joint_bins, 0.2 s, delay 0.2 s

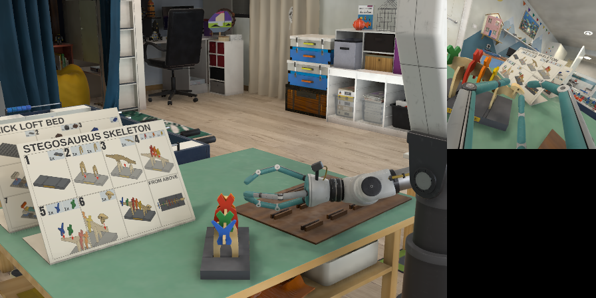R joints 10 36 -61 103 51 14 72, 507 58 886, 62 79 -1, 78 -61 -11, 41, tips 0 -36 200, 19 11 200, -19 11 200. Torso joints 461. Base. Camera -576 866 1377, 80 -54 -27, -56 -83 -1

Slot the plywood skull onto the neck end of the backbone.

138 133 127 135 123 100 130 20 128 133 126 122 125 126 133 125 126 128 128 128 128
